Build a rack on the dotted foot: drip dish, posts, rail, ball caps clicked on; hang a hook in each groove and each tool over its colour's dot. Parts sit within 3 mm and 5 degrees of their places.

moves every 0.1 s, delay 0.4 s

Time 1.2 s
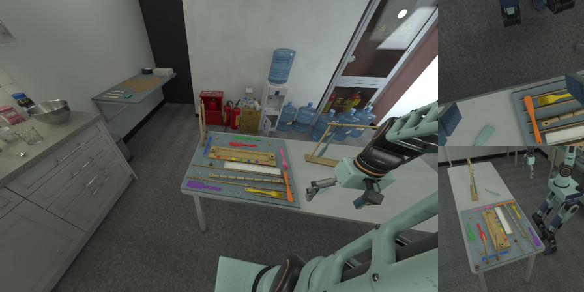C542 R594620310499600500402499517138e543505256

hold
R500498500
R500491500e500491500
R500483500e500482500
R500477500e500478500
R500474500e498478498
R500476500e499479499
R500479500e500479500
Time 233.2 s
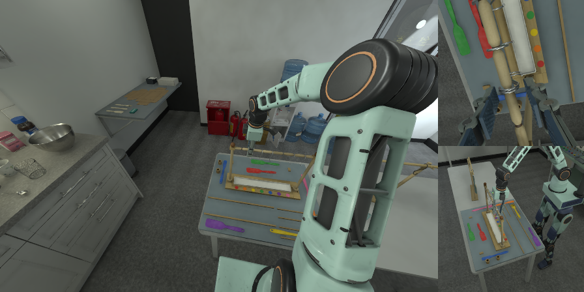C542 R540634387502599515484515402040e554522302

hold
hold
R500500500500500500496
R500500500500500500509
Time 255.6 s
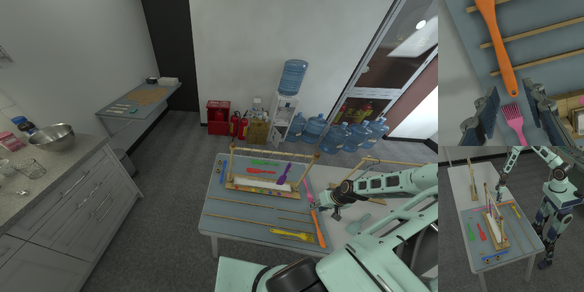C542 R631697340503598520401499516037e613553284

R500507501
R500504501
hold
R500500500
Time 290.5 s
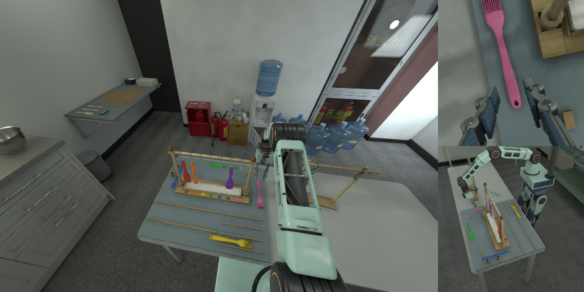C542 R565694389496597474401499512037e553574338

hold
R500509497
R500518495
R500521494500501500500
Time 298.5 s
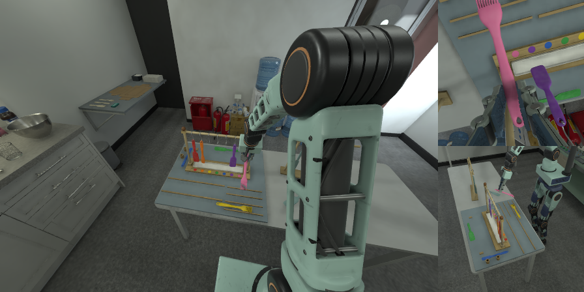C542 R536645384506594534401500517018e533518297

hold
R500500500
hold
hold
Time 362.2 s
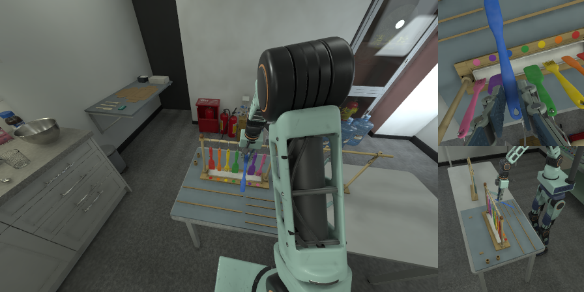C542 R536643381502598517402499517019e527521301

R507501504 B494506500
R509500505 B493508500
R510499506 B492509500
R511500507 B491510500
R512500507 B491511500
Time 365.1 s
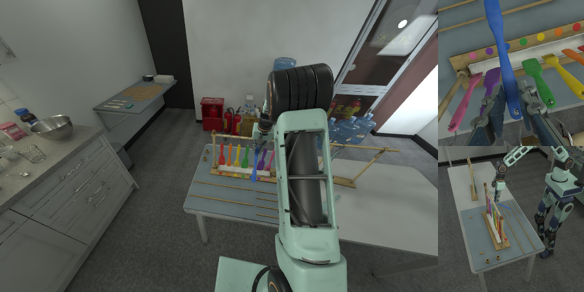C542 R554646398502599517402499517019e535530314

R500507502518500497500
R501506503519500497500
R501506503520500497500
R502506503520500496500
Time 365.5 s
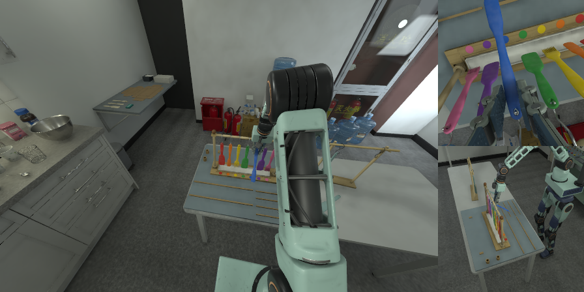C542 R554649400504596526402499517019e535530314

R502506504520500496500
R501505505520500496500
R501504505520500497500
R500503505520500497500
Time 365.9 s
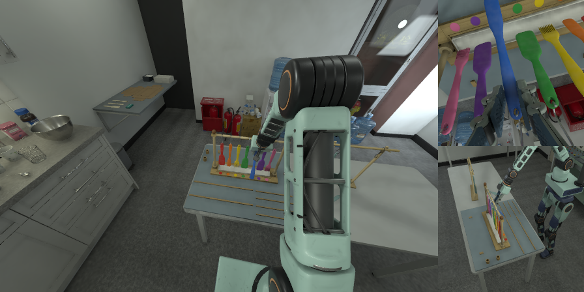C542 R555652401509584553402499517019e539526309

R500503504517500497500
R500503503512500498511
R500501502506499499500
hold
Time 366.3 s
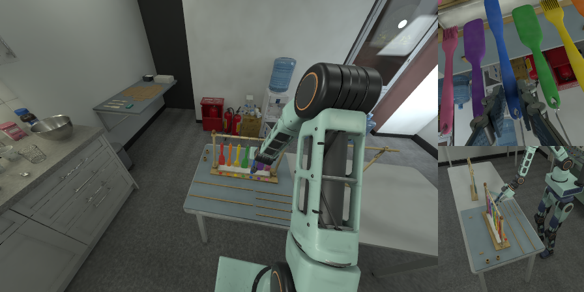C542 R556655403514564575402500518019e549529312

R501499500501500500500
hold
R500501500
hold
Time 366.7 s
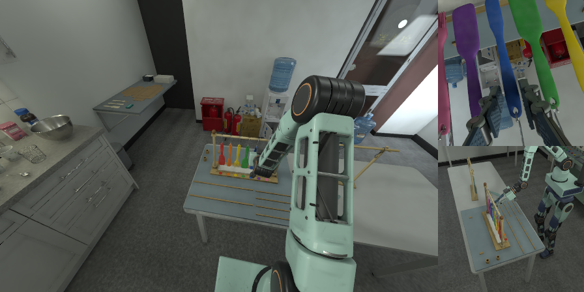C542 R555655404515552584401500517030e552536318

hold
hold
hold
hold
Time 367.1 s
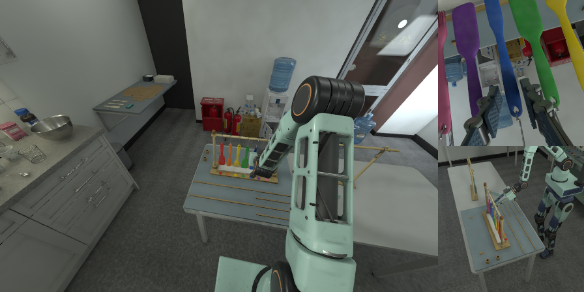C542 R556655404515551585402500517030e553536319

hold
hold
hold
hold
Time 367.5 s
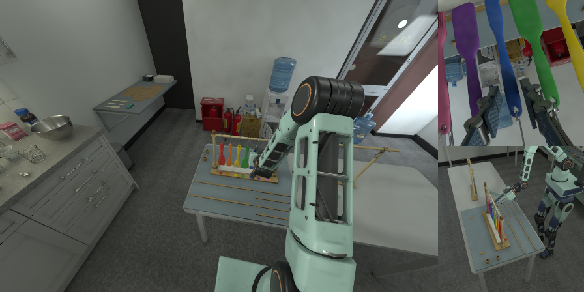C542 R556656404515551584402500517030e553536319

hold
hold
R498494491
R497488481
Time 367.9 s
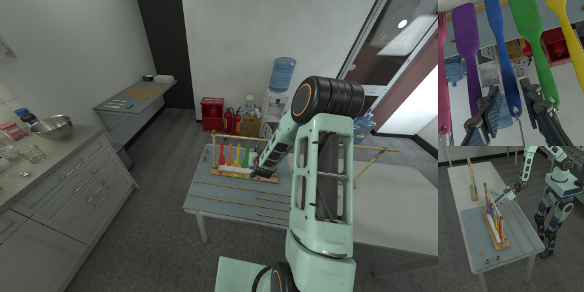C542 R556656404515551584402500517030e552536319

R496483475
R496481475500500500530
R496482480
R497485485
R498492492
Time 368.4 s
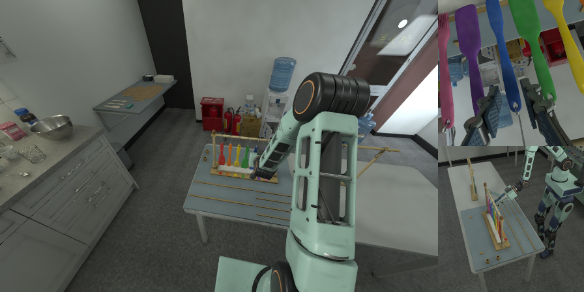C542 R555653400515551584402500517030e552533316

R500497498
R500500501
hold
hold
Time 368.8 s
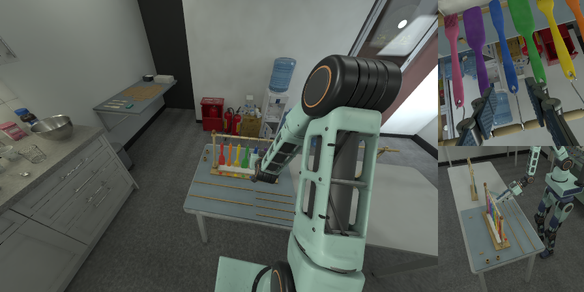C542 R553645390515551584402500517050e550525308

hold
hold
hold
hold
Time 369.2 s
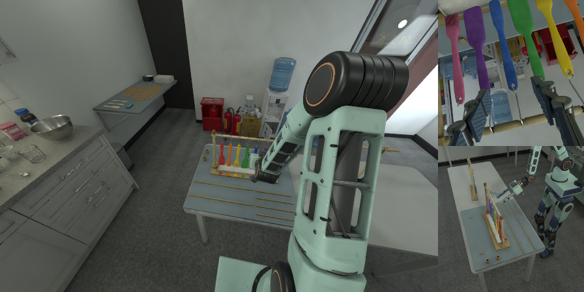C542 R553645390515551584402500517060e550525307

hold
hold
hold
hold
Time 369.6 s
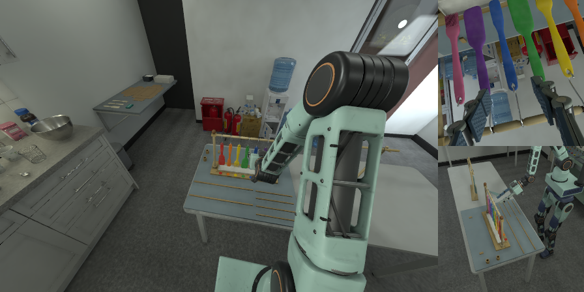C542 R553645390515551584402500517060e550525307

hold
hold
hold
hold
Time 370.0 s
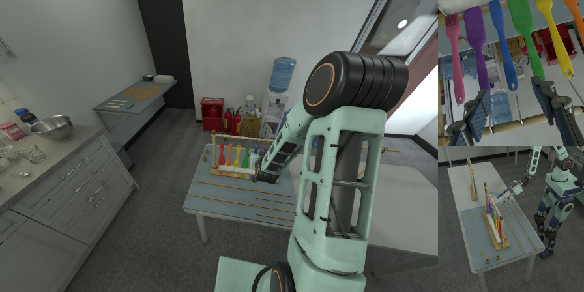C542 R553645390515551584402500517060e550525307

done
